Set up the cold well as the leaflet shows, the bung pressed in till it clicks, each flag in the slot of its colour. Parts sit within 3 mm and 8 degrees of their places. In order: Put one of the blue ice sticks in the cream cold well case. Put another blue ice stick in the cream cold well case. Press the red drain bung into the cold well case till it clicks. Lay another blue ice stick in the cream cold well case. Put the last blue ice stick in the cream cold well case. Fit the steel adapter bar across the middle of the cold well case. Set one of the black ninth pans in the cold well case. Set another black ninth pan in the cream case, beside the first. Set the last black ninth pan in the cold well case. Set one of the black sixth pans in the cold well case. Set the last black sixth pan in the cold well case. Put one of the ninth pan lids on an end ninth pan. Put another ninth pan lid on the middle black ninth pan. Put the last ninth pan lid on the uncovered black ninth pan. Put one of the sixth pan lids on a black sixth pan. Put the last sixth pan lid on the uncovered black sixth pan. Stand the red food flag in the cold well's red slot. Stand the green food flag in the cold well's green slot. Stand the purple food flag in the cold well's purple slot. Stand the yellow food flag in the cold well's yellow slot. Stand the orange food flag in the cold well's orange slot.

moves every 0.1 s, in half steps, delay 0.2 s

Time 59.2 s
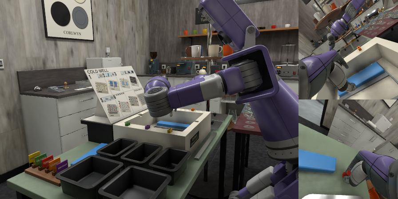C511 R544600655500600500435500576004t515532624i516557625m506544570r490541562e623536599 L526572539506599514460515409035t515488624i514419626m506457574r490460566e504538438

R500454469500492500500 L437488411495466501500e509476403
R499450443500484500500m500500497r500501497 L434490407496464500500e517470398
R498452417500476500500 L434490407496464500500e524476405
R499458400500472500500m500500497 L435490410496466500500e529480412
R497464391499470502500m500500497r500501499 L435490410496466500500e533478417
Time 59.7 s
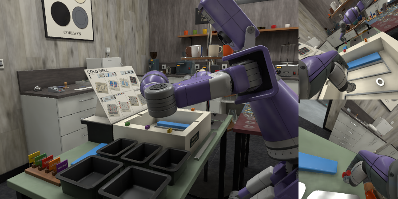C511 R544589646500600501429499570004t515532624i516557625m506544566r490541558e632531600 L510568516502599512489512401035t515488624i514419626m506457574r490460566e507532411

R497468389497468501500 L434492407495464501500e537476422
R496466390498468499500 L433494409493464500500
R493464391500468500500 L433498409494464499500
R490466392499468502500 L435502410496466500500
R488466391497468501500 L435508410496466500500
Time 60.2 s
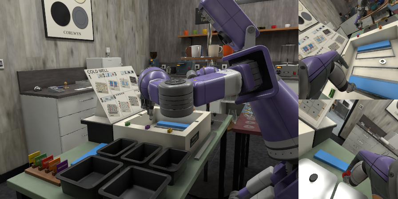C511 R543578614499600502410498545004t515532624i516557625m506544563r490542556e641527599 L491566489499600507525507403035t515488624i514419626m506457574r490460566e518526391

R486462391498468499500e491490504 L433514409497464498500
R485464393498470499500 L434518412497464498500
R485468393499470502500 L436522413496466500500
R483474388499468502500 L433526413494464499500
R483482388498466499500 L430528419495464497500
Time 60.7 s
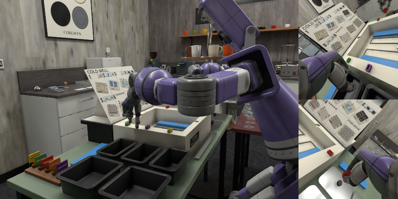C511 R540569585497600501402497518004t515532624i516557625m506544563r490542556e638526600 L473570465498600504554504416035t515488624i514419626m506457574r490460566e527523380

R485492389498466499500 L424528448497464498500
R484498390499468502500e445510502 L416528485497462498500e469514533
R485502400499472502500 L414528523497462498500
R487506413499474502500 L409526551497462498500
R489520417498476499500 L412528566497466498500
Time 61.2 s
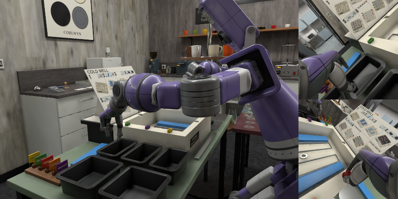C511 R537567558496600501401497490004t515532624i516557625m506544563r490542556e624529600 L455577453501600500578500437035t515488624i514419626m506457574r490460566e522525385

R489538414498474499500 L418526567496468500500
R486550406499472502500 L434526556497474501500
R487552404499472502500e436540478 L457524537499482502500
R489552405499474502500e436538474 L478518522499490502500
R489552409499476502500e440540469 L491508511
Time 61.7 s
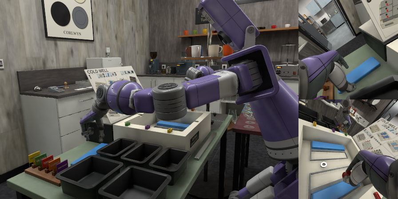C511 R533575534496600499406496467004t515532624i516557625m506544563r490542556e608538596 L434584467504600499592496461035t515488624i514419626m506457574r490460566e509533408

R490548424499478502500
R493536449499484502500
R497522470t503521493m500501500r500501499
R499510490500498500500
hold
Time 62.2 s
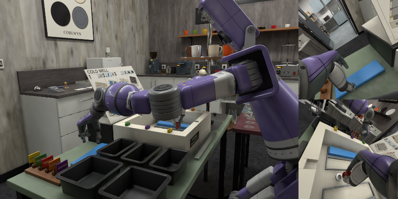C511 R531587515496600498414495449004t515532624i516557625m506544563r490543556e597546590 L432586469503600498593496464035t515488624i514419626m506457574r490460566e508533410

hold
R500500500
R498508499497500501500 Lt500504501i501495500
R498518499496500500500
R499520502 Lt500503500
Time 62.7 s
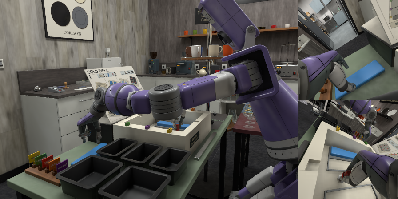C511 R531588514496600498414495449004t515532624i516557625m507545563r490543555e597547589 L432586469503600498593496464036t515489624i515418626m506457574r490460566e508533410

R499516502
R500512500
R499512497
R500512500
R500512500
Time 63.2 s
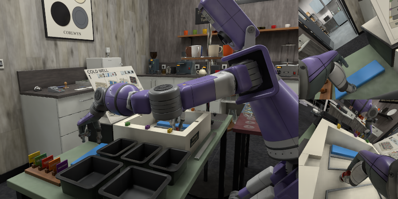C511 R530593514496600496414495449004t515532624i516557625m507545563r490543555e598549589 L432586469503600498593496464041t515492624i515414626m506457574r490460566e508533410

R500516500
R500518500
R500520500501500498500
R500522500
R499522502
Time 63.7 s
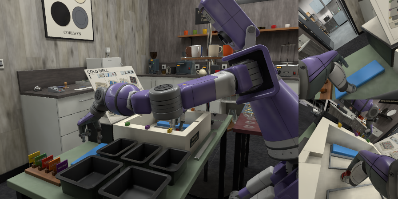C511 R531594514495600496414494449004t515531624i516557625m507545563r490543555e598550589 L432586469503600498593496464041t515492624i515414626m506457574r490460566e508533410

R499522502
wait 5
L497502501
hold
hold
hold
R500512500
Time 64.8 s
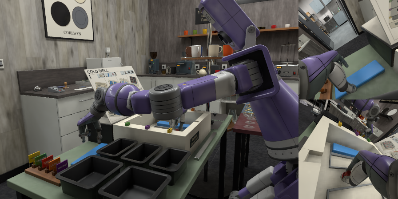C511 R530595514496600497414494449004t515532624i516557625m507545563r490543555e598550588 L432586469503600498593496464041t515492624i515414626m506457574r490460566e508533410

R500504500
R500500500
R500498500
R500496500
hold
R501496498
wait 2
L500486500t500505500i500495500
L500476500501500503500
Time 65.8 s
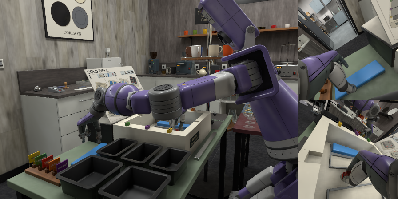C511 R530594514496600497414495449004t515532624i516557625m507545563r490543555e598550588 L432586469503600498593496464041t515492624i515414626m506457574r490460566e508533410

L501480498501500505500
R500496500 L501492498504500509500t500502500
L500496500
L502502501502500504500
L502518501501500503500e503500495
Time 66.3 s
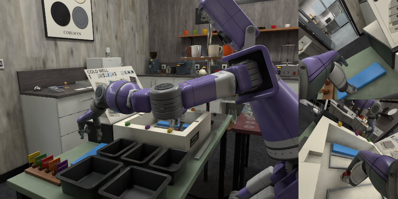C511 R530594514496600497414495449004t515532624i516557625m507545563r490543555e598550589 L432582469498600500593502464049t515497624i515409626m506457574r490460566e509532407

L501536498
L501538498
L500536500
L500520500
hold
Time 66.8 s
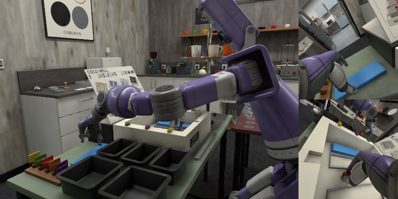C511 R530594514496600497414495449004t515532624i516557625m507545563r490543555e598550589 L432589469497600500593503464049t515497624i515409626m506457574r490460566e509534408

hold
hold
hold
Rt502521493i504479491
L503498499
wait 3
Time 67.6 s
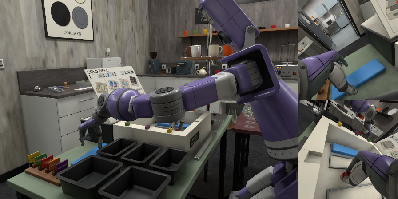C511 R530594514496600497414495449004t515532624i516557625m507545563r490543555e598550589 L432590469497600500593503464049t515497624i515409626m506457574r490460566e510535407

L500486500t500495500i500503500
L500472500499500497500
L500474500498500492500i500504500
L500488500496502488500t500498500i500501500
L499494502t500491500i500508500m500500498r500500499
L499498502499500497500t500499500i499500500m500499500r501500500
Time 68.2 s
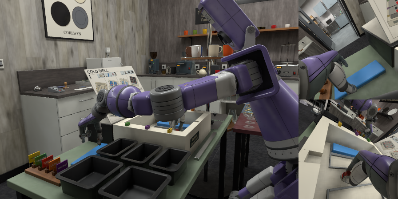C511 R530594514496600497414495449004t515532624i516557625m507545563r490543555e598550589 L432586469501600499593499464043t515493624i515413626m506457574r490460566e508533409

Lt500492500i500508500m500500499r500500499
Lt500504500i500497500m500500501r500500501
Rt501516495i503484494 L501504498t500499500i500500499
Rt500505498i501494498 L501522498501500503500t500497500i500504500
R501498498t500499500i499500500 L501544498501500505500t500496500i500504500
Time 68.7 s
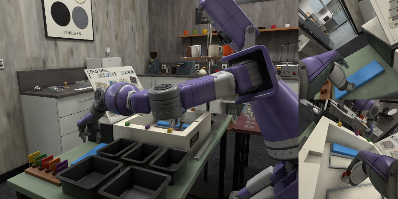C511 R530594514496600497414495449004t515532624i516557626m507545563r490543555e598550589 L432586469503600499593496464037t515489625i515416626m506457574r490460566e508533410

R501500498t500499500i499501500 L503556499503500507500t500496500i500505500
Rt500499500i500502500 L502554501503500507500t500496500i500505500
Rt500498500i500502500 L500544500503500507500i500505500
Rt500495500i499507500m500500502r500499502 L500530500501498505500t500496500i500505500
Rt500490500i499512500m500501504r500499505 L501518498t500497499
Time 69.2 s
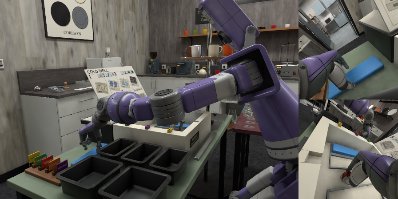C511 R530594514496600497414495449008t515529624i516560626m507545563r490543555e598550589 L432598469499600500593501464028t515483625i515424626m506457574r490460566e510538409

Rt500493500m500499506r500499505 L500510500500500500500t501490498i501510498m500500498r500500498
Rt500497500m500499503r500499505 L500504500t501489498i501511498m500500497r500500497
Rm500498505r500499505 Lt501488499i501512498m500500497r500500497
R500496500r500499504 Lt501487498i501513498m500500497r500500497
R499480502m500499504r500499503 Lt501486498i502514498m500500497r500500497
